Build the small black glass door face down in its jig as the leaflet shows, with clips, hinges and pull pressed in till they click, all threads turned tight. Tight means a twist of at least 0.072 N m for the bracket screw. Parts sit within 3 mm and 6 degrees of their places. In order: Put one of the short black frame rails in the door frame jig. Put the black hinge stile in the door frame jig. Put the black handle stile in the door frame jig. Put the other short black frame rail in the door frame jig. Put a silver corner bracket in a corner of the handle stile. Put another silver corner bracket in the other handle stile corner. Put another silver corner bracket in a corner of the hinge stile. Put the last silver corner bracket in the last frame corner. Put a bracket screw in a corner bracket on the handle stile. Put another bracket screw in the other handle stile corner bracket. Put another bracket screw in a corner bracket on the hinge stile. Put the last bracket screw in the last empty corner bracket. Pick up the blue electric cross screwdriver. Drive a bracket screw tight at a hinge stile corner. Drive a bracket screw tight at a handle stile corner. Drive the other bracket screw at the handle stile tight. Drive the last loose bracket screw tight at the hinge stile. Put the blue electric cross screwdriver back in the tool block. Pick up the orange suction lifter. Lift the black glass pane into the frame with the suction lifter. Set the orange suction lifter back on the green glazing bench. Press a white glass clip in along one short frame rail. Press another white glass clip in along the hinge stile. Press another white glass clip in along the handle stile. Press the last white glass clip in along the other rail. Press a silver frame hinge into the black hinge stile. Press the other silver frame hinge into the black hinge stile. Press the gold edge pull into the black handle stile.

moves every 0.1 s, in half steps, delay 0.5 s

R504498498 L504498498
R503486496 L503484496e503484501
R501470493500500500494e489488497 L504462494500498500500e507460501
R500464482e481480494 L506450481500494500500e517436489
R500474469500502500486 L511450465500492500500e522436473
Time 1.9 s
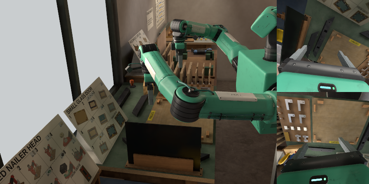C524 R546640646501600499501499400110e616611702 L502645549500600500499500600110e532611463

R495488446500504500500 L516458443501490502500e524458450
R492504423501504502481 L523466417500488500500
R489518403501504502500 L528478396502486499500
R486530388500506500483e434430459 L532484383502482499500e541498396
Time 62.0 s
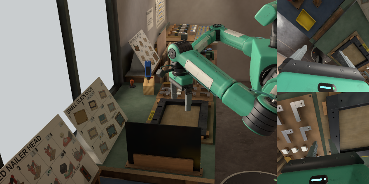C524 R562689671500600500477500403036e622617736 L531633507501600500466500594110e586612440

R505536506
R503526500501500502500
hold
hold
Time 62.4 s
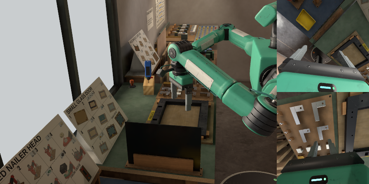C524 R568690688500600499477499403036e641619743 L531633508501600500466500594110e586612440

hold
hold
hold
R500500500
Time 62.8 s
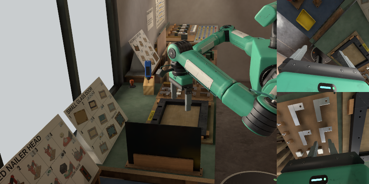C524 R569695688500600500476500403036e642621743 L531633508501600500466500594110e586612440

hold
hold
hold
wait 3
R502514499
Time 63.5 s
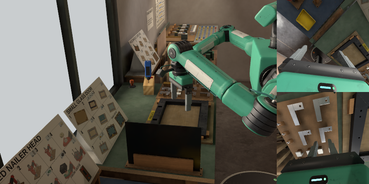C524 R569695688500600500476500403036e641621743 L531633508501600500466500594110e586612440

R503530500
R503534500
R503530500
R502526499
R502522499e489502496
R503512500
hold
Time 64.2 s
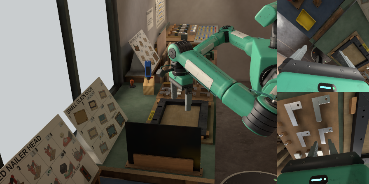C524 R569700688500600500477500403036e641623743 L531633508501600500466500594110e586612440

hold
R500498500500500500464
hold
hold
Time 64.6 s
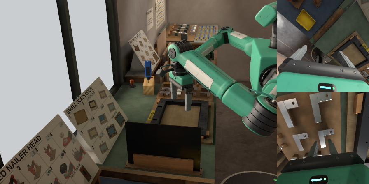C524 R569705688500600500477500403036e640623743 L531633508501600500466500594110e586612440

hold
hold
hold
R503478497500504500500
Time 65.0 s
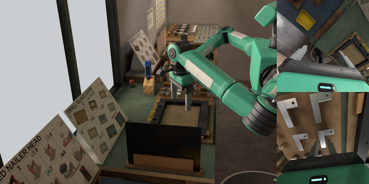C524 R569705688500600500477500403021e640623743 L531633508501600500466500594110e586612440

R503456495500508500500
R503450482500514500500
R501456465500518500500
R502466439500524500500
R501474416500532500500e442480479
R501482395500538500500e418480468
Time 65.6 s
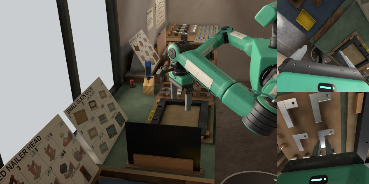C524 R569702688500600500475500403017e640622743 L531633508501600500466500594110e586612440

R500488382498542501500e408488459
R501492377498544501500e400488447
R501496377498544501500e398492438
R499492375498544501500e396490427
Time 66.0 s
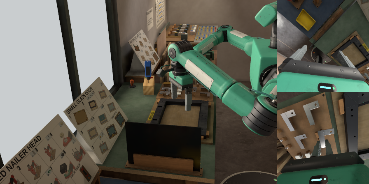C524 R569694679500600500460500408017e633619740 L531633508501600500466500594110e586613440

R502494375497546500500e401496424
R504494377497546500500e405496413
R502494378498544501500e411496408
R501494377498544501500e416498398
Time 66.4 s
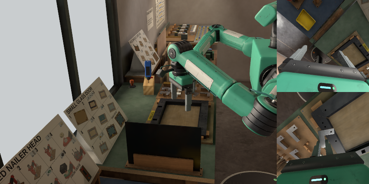C524 R568692654500600501434500425017e612616730 L531633507501600500466500594110e586613440

R501494377498546501500e423500395
R504494377498546501500e432500392
R504494377498544501500e439502386
R502494378497544500500e449502385
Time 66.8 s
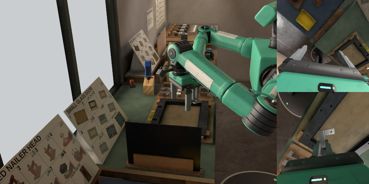C524 R568691628500600500413500450017e592614712 L531633507501600500466500594110e586612440

R501494380497544500500
R501500392498540501500
R502506408498534501500
R501516435498526501500
